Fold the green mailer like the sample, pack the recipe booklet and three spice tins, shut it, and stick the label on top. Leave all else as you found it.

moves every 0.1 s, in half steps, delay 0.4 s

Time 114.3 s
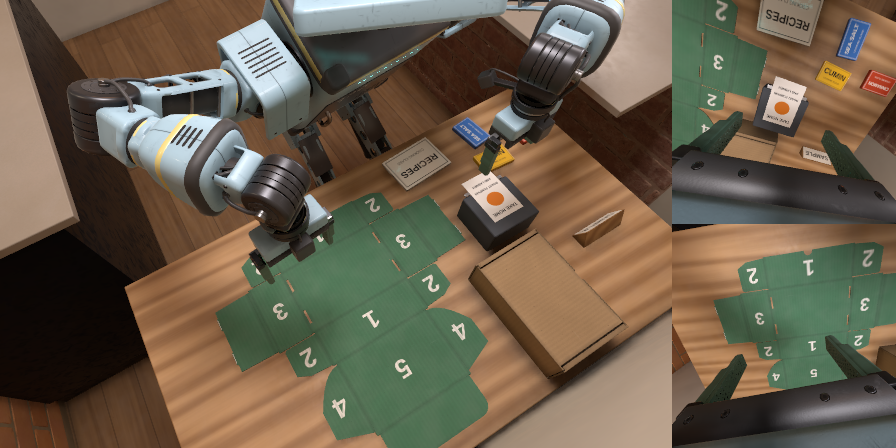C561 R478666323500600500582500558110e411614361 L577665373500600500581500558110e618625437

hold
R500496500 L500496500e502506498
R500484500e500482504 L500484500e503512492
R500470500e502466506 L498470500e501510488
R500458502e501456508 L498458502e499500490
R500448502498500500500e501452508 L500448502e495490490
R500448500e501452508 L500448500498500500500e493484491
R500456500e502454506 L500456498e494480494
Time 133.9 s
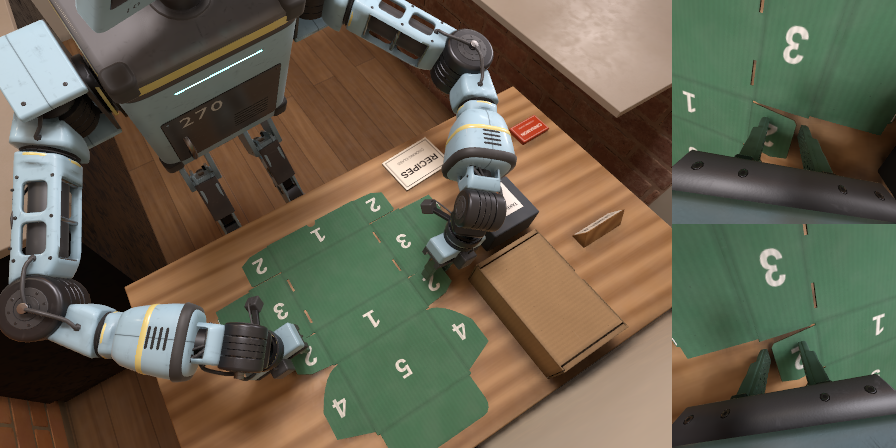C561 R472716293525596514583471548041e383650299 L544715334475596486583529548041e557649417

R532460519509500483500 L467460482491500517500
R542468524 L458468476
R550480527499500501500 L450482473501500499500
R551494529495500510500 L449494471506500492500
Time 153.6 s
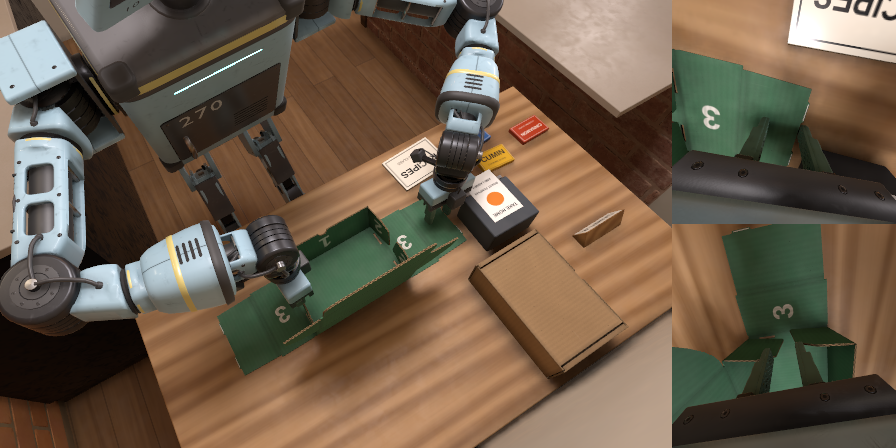C561 R471700318503600497443504582031e398632296 L551716369497599490586508551041e566641447

L470450479e503478483
L474466481
L486480488500500500481
L514494506
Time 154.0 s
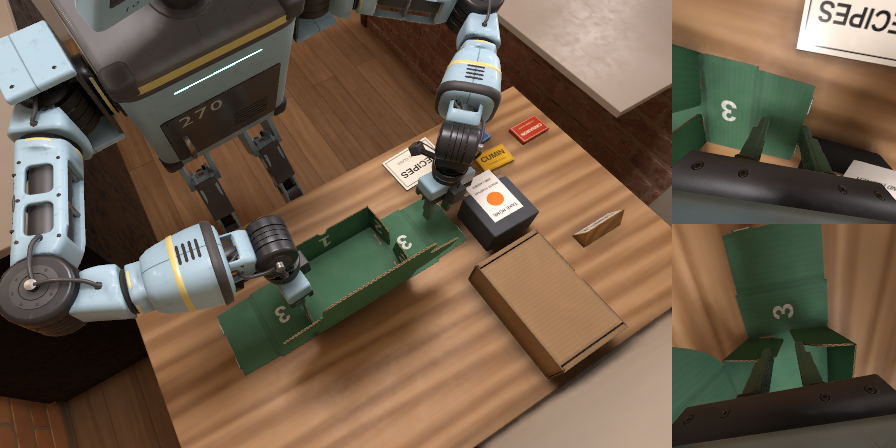C561 R471700318503600497443504582031e397632296 L548706367496599490586509550041e567637446

L546500523500500500463
L560516532497500497500
L558530530495500494500
L549546526495500491500
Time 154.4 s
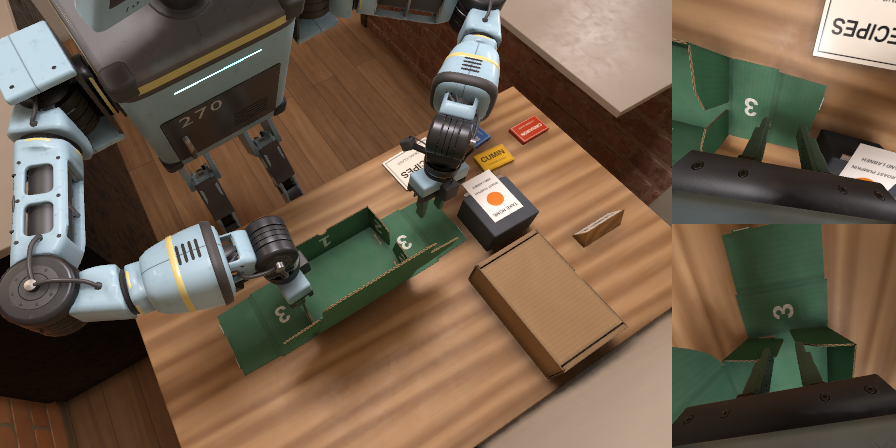C561 R471700318503600498443504582031e397632296 L547701366497599490586508550016e567635445

L536554518493500490500
L519554509493500493500
L503546500494500497500
L489528491e500506492
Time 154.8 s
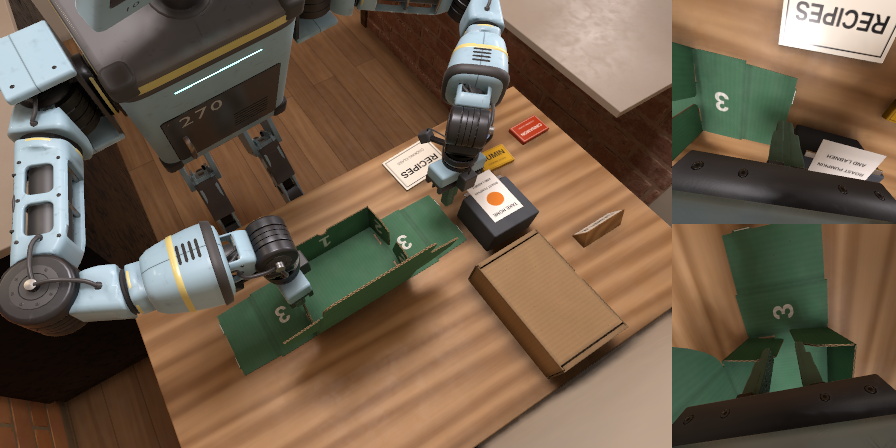C561 R471700318503600497443504582031e397632296 L557706372500599486586507550000e567636454

L479506484497500503500e502498487
L475468477498502513500
L475438474501502521500
L473424468503502524500
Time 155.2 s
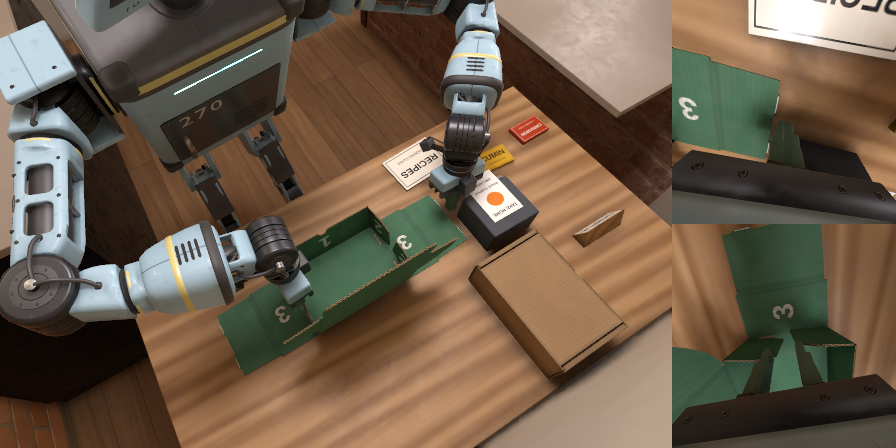C561 R471700318503600497443504582031e397632296 L558716373504598483586506550000e566639455

L464428465508502523515
L456432459511502517500
R497522494500500503494 L452436457511500512535
R497524494500498503500 L445448458507500507500e498482445
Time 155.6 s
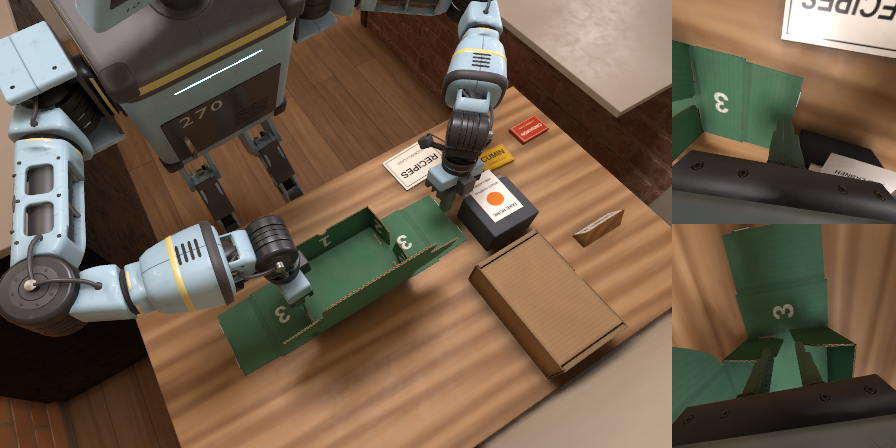C561 R471700318503600497443504582031e397632296 L553704368491598482586517549000e567636452

R497524494499496501487 L439462458503500503526e496484449
R499522496497494500500 L432480457501500499500e492492442
R499520496496490498494 L429496457503500497521
R499520496494482497500 L432516459503500494500
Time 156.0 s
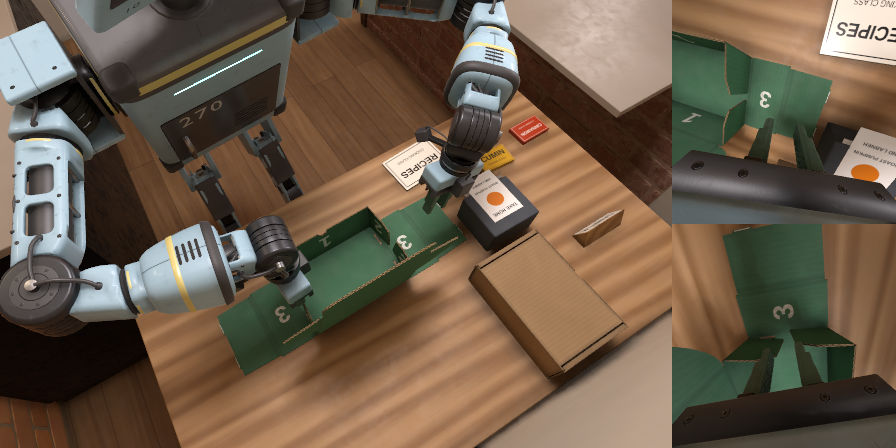C561 R471701318503600497442504581017e398633296 L540689358481597489584522550042e567633441

R499516496493480496500 L442530464504500493507
R499516496497486497500 L454542472506500489500
L468548481508500485490
L486544491508500479500
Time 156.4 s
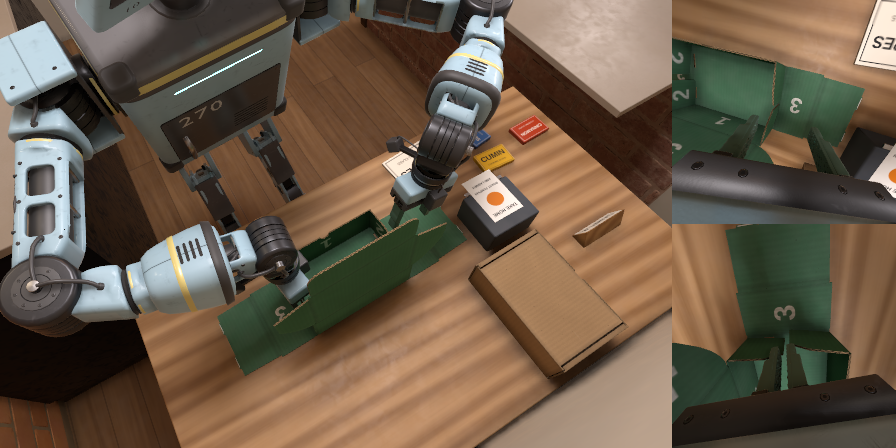C561 R471702318505600495436508576009e397633296 L527689350484598490584519550070e565633427

R499512499499500501500 L501536499505500476476
L504532496494500479500
L503534489481500482494e499506501
L502536485474500484500
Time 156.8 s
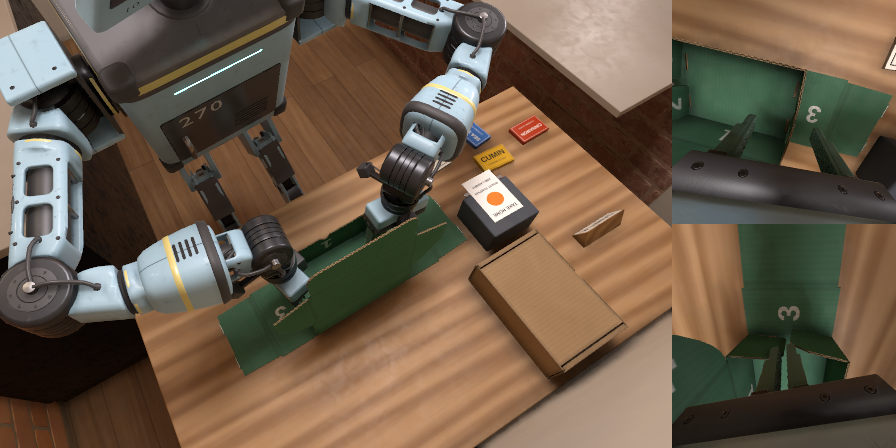C561 R471702318507600494431510572009e396633296 L520698346495600496586506551066e560636415

L501534483471500483494
L505530485468500483500
L512522486467500482488
L517516486467500482500
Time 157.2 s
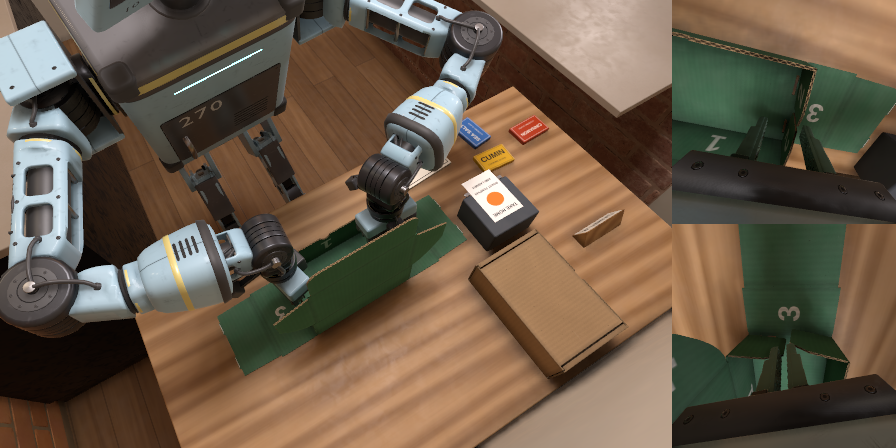C561 R471702318507599493431510572009e396633296 L520705344510598484586499551046e559637414

L517510489471502483488
L517508498481500488500e505508517
L514506503490500495492
L510510505
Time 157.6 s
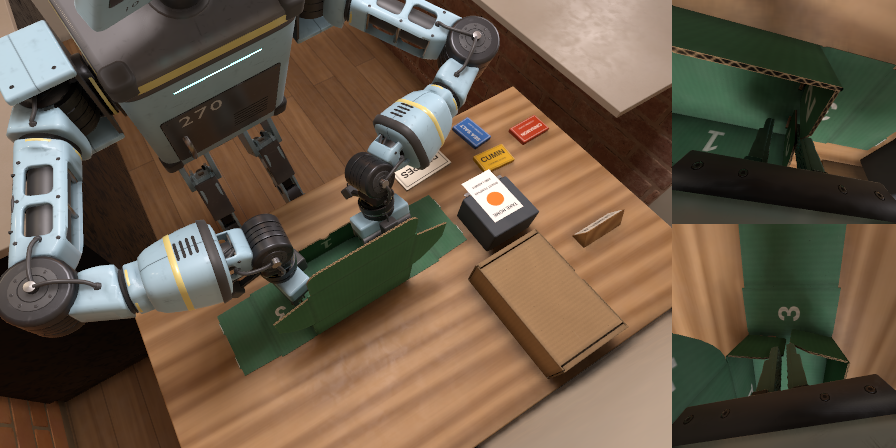C561 R471702318507599493431510572009e396633296 L522710341523589462586500551028e559643418

L507512504500500500500
L504512504
R499512499 L501514504
L500518503
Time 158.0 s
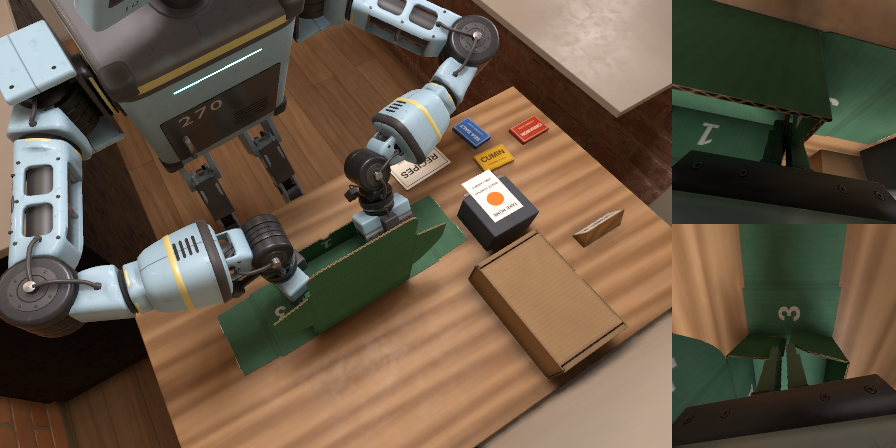C561 R471702318507599493431511572009e396633296 L525710341527584452586501551007e561644421

L500524503
L500530506
L498534507
L497534508
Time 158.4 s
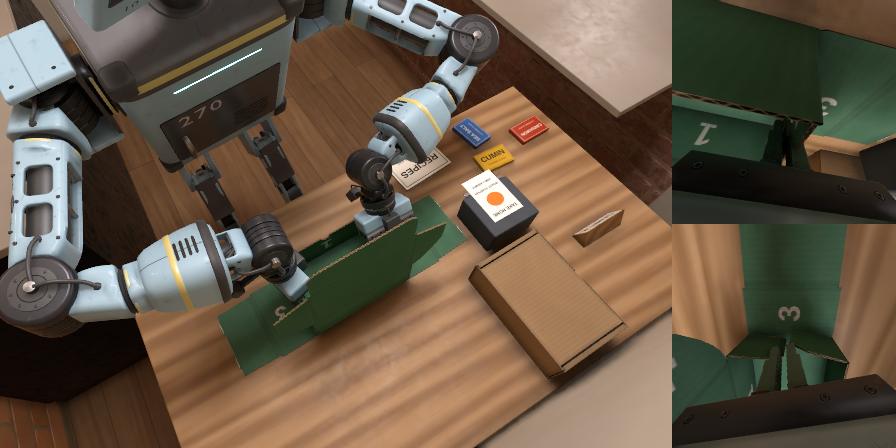C561 R471702318508599493431511571009e396633296 L526711341528583452586500551007e561644422

hold
hold
L500510508503500500506
L500484508503500500509
